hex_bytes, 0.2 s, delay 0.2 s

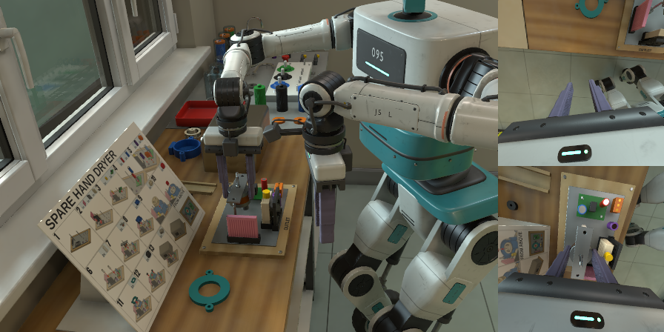R -75 665 1038, 0 100 -1, 98 0 -18, 51. L 94 566 747, 0 100 0, -4 0 100, 40. Base. Camera 764, -4 50 87, 100 8 0

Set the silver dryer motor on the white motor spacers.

7FA7FC820800800800AC4800800800800800800AF6800800800
